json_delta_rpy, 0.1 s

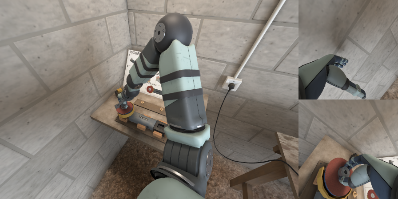R 473 -383 119, 0 0 -100, 95 -32 0, 26, tips 12 21 104, 20 58 105, 5 61 106, -8 36 47. L 519 132 254, 5 4 -100, -100 -2 -5, 81, tips 13 11 103, 18 -89 104, 3 -90 105, -10 -90 102. Base. Head -58 45. Camera 99 -71 630, 38 -60 -70, -84 -54 0

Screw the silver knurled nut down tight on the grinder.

{"right": {"rotation": {"roll": 0.0, "pitch": 0.0, "yaw": -10.7}, "grip": 0.14}}
